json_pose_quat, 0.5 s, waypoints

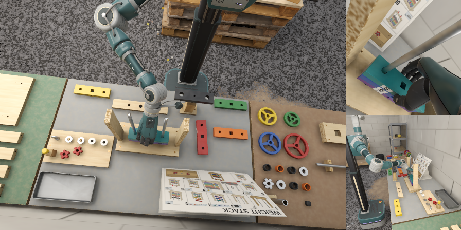R 591 -239 107, 5 -14 -99, 100 2 5, 44, tips 15 17 124, 22 77 126, 5 77 126, -12 77 122, -28 72 109. Base. Camera 791 -202 933, -35 7 -93, -8 99 10
{"arm": {"position": [0.591, -0.239, 0.107], "rotation": [0.067, 0.700, 0.710, -0.032], "gripper": 0.044, "thumb": [0.015, 0.017, 0.124], "index": [0.022, 0.077, 0.126], "middle": [0.005, 0.077, 0.126], "ring": [-0.012, 0.077, 0.122], "little": [-0.028, 0.072, 0.109]}, "base": [0.000, 0.000, 0.000]}

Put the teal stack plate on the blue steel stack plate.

{"arm": {"rotation": [0.066, 0.701, 0.709, -0.035], "gripper": 0.063, "thumb": [0.015, 0.008, 0.124], "index": [0.021, 0.086, 0.125], "middle": [0.004, 0.086, 0.126], "ring": [-0.013, 0.086, 0.122], "little": [-0.028, 0.083, 0.109]}}
